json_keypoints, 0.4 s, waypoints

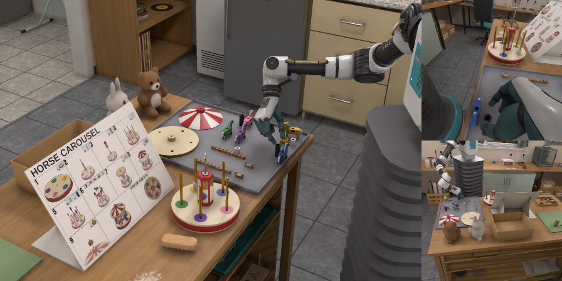R 339 -382 877, -37 34 -87, 68 73 0, 17, tips 15 24 124, 16 69 125, 6 44 74, -10 40 66, -21 40 59. Base. Camera 542 1182 1860, 1 -84 -54, -100 -1 0
{"arm": {"points": [382.6, -423.1, 980.8, 326.0, -395.8, 876.9, 351.2, -368.7, 876.9], "thumb": [15.1, 24.4, 123.9], "index": [15.6, 69.1, 125.3], "middle": [6.0, 43.6, 74.1], "ring": [-9.8, 40.2, 65.9], "little": [-21.2, 39.5, 59.2]}, "base": [0.0, 0.0, 0.000]}

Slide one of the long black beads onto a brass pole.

{"arm": {"points": [381.9, -423.2, 949.3, 325.3, -395.8, 845.5, 350.5, -368.7, 845.4], "thumb": [15.3, 24.3, 123.9], "index": [15.4, 69.3, 125.3], "middle": [5.8, 42.9, 73.5], "ring": [-9.8, 40.1, 65.8], "little": [-21.8, 39.5, 58.6]}, "base": [-0.1, 0.0, 0.000]}
